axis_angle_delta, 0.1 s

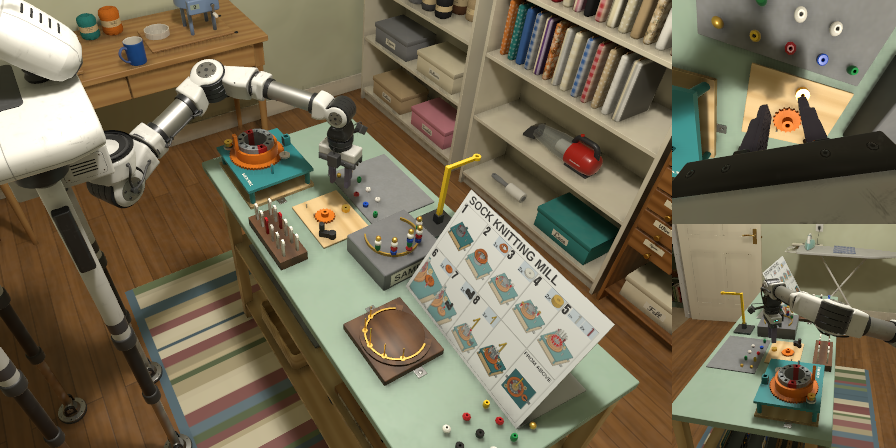R 793 -133 96, 0 0 -100, 50 -87 0, 35. Base. Camera 179 -1167 1083, 36 62 -69, 86 -50 0

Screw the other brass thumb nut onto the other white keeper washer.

position: -0.1 -2.9 -2.8; rotation: -0.06 -0.12 0.99 3.7
